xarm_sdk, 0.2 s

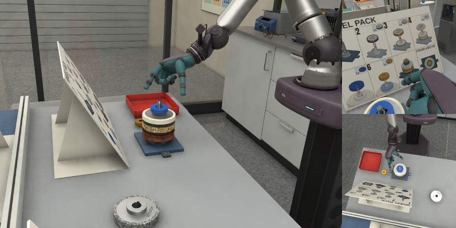R 544 -120 166, 45 48 -75, 73 -69 0, 72, tips 15 -12 123, 15 105 124, 6 44 75, -10 40 66, -21 39 59. Base. Camera 935 792 504, -38 -84 -39, -92 40 5
arm.set_servo_cartesian([544.0, -119.8, 165.8, -179.9, -41.2, 46.5])
arm.set_gripper_position(638)
arm.move_thumb(15.0, -12.5, 122.8)
arm.move_index(15.2, 105.5, 123.6)
arm.move_middle(6.2, 43.7, 74.5)
arm.move_ring(-10.0, 40.0, 65.8)
arm.move_little(-21.3, 39.4, 59.2)
base.move(0.0, 0.0, 0.0)

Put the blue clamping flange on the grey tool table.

arm.set_servo_cartesian([551.0, -111.3, 154.3, -179.9, -41.3, 46.4])
arm.set_gripper_position(413)
arm.move_thumb(15.0, 4.5, 124.8)
arm.move_index(15.2, 87.5, 125.6)
arm.move_middle(6.2, 43.6, 74.9)
arm.move_ring(-10.1, 39.9, 65.5)
arm.move_little(-21.0, 39.5, 59.0)
base.move(0.1, 0.0, 0.0)
